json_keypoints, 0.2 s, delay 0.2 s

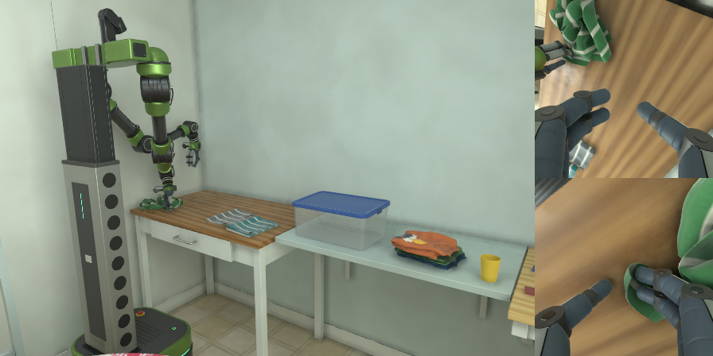R 410 125 797, 2 3 -100, 51 86 4, 26, tips 0 -22 145, 12 21 147, -12 21 146. L 671 179 1012, -27 -6 -96, 94 21 -28, 29, tips 0 23 145, 12 -23 147, -12 -22 146. Base. Camera -1059 -1561 1400, 81 55 -20, 56 -83 -2
{"right": {"points": [407.9, 121.6, 917.2, 398.4, 106.0, 796.4, 421.8, 145.0, 798.1], "thumb": [0.0, -21.7, 145.1], "index": [11.5, 20.8, 146.6], "middle": [-11.5, 21.0, 146.4]}, "left": {"points": [703.7, 186.9, 1126.8, 693.7, 184.6, 1004.8, 648.0, 174.1, 1018.5], "thumb": [0.0, 23.4, 145.3], "index": [11.5, -22.9, 146.6], "middle": [-11.5, -22.4, 146.4]}, "base": [0.0, 0.0, 0.000]}

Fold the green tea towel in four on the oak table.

{"right": {"points": [408.4, 122.9, 913.5, 406.3, 119.2, 793.2, 416.6, 136.3, 794.1], "thumb": [0.0, 0.6, 135.6], "index": [11.5, 2.1, 140.2], "middle": [-11.5, 3.2, 140.0]}, "left": {"points": [704.1, 187.0, 1126.7, 694.2, 184.7, 1004.6, 648.3, 174.2, 1018.5], "thumb": [0.0, 23.3, 145.8], "index": [11.5, -23.0, 146.6], "middle": [-11.5, -21.8, 146.7]}}
